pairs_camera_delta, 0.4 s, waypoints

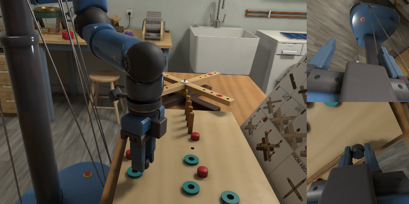R -23 129 566, -3 91 41, -51 34 -79, 29. L -293 -285 1218, -3 91 42, 39 40 -83, 94. Base. Camera 438, 3 -91 -42

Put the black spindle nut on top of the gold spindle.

R: position x=+32 y=-70 z=+86 rotation rx=+2.0 ry=-42.6 rz=-19.5 grip=-29 | L: position x=+0 y=+0 z=+0 rotation rx=-0.1 ry=+0.0 rz=+0.0 | base forward=+0 left=+0 turn_left=+0.0
